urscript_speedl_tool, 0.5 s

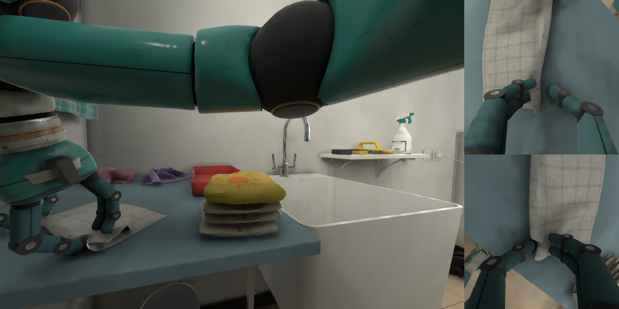R -224 134 234, 6 93 35, 33 -35 88, 21, tips 0 -20 145, 12 18 146, -12 18 146. L -393 131 293, 42 90 9, -35 25 -90, 21, tips 0 20 145, 12 -16 146, -12 -19 146. Base. Head -3 3. Camera 158, 0 5 100, 100 0 0

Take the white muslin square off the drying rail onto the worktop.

speedl(in_tool([0.000, -0.012, -0.006, 0.09, 0.00, 0.01]), a=5) # right
rq_move(197) # right
set_thumb([0.000, 0.005, 0.001]) # right
set_index([0.000, -0.007, 0.000]) # right
set_middle([0.000, -0.003, 0.000]) # right
speedl(in_tool([0.002, 0.011, -0.004, -0.06, -0.01, -0.02]), a=5) # left
rq_move(197) # left
set_thumb([0.000, 0.000, 0.000]) # left
set_index([0.000, 0.000, 0.000]) # left
set_middle([0.000, 0.000, 0.000]) # left
set_base([0.000, 0.000, 0.000])
set_head([0.00, 0.00])
